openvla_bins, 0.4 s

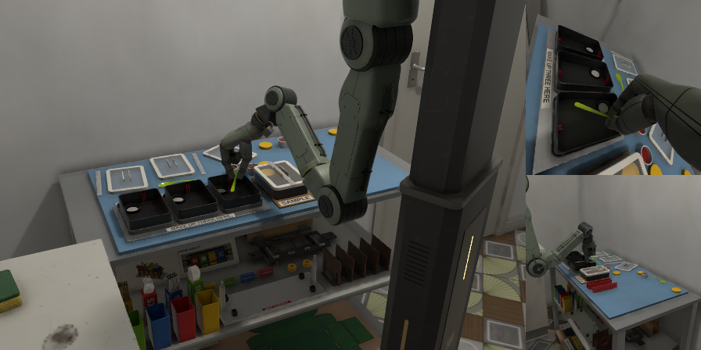R -77 -5 1562, -1 90 44, -97 -12 21, 0, tips 19 46 149, 22 69 151, 8 52 86, -14 48 77. Base. Camera 1599, 1 -89 -45

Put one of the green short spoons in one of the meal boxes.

128 145 137 126 136 131 0 128 128 128 128 128 128 128 128 128 128 128 128 128 128 128
